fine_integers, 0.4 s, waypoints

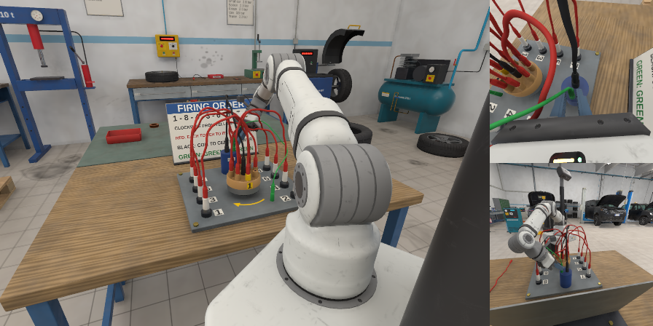R 587 -396 144, 13 66 -74, 98 -21 -1, 19. Base. Camera -31 344 475, 56 -72 -40, -79 -61 0
58697,-39586,14388,-19947,-16124,-7652,1922,0,0,0

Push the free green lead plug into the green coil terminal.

58009,-41641,15856,-20191,-16026,-7598,1922,-13,-1,-5
